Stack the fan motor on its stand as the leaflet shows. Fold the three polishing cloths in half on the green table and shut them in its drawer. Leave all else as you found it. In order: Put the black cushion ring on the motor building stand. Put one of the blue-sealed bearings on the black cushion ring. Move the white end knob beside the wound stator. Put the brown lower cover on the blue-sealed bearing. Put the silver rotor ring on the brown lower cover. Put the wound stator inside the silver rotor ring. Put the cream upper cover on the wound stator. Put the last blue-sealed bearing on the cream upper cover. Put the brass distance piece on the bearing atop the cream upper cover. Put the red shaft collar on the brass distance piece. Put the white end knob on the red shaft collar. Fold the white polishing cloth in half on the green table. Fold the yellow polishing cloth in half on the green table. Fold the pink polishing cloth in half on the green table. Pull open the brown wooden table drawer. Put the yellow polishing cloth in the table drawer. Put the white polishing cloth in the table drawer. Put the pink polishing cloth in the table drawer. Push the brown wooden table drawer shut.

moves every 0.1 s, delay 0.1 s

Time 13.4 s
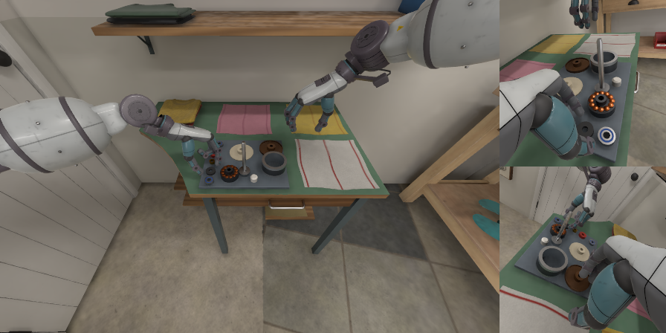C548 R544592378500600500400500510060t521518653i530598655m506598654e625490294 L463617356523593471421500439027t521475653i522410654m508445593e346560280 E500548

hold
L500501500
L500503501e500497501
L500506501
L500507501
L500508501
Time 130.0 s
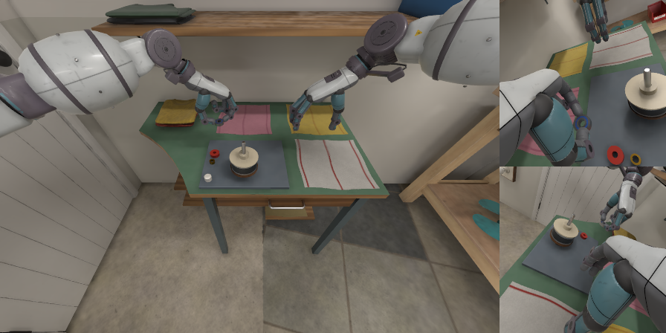C548 R549588376500600500400500509096t521499653i534616655m509616655e640514289 L473593384501600492410498456012t524466633i526421635m508445581e365548303 E500548

L519488475498495502500
L519488475498494502500
L519488474497494502500
L519490474497495502500
L519493474498497502500
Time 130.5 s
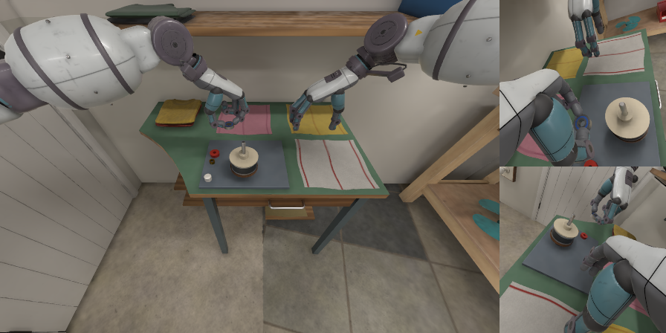C548 R549588376500600500400500509096t521499653i534616655m509616655e640514289 L483587370498599488416492447012t524466633i526421635m508445581e365543304 E500548

L520499473499498501500e503494503
L519503474e502496502
L515506480
L510507486
L504505493
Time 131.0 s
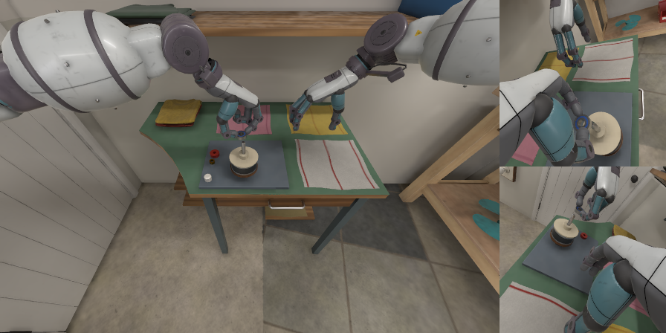C548 R549588376500600500400500509096t521499653i534616655m509616655e640514289 L492586357497599486418490444012t524466633i526421635m508445581e367541306 E500548

L501502498
hold
hold
L500501501
L499503502
